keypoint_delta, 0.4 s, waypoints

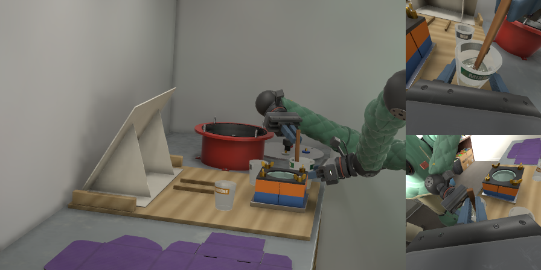R 312 421 2026, 35 37 -86, -93 -1 -38, 11. L 330 525 1994, -89 32 31, 33 0 94, 67. Base. Camera 576, 1 21 98, 100 -7 0

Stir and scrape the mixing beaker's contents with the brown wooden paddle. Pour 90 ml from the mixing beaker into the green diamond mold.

R543499463490501495510501503 L501499500498500495501500504 B500500501
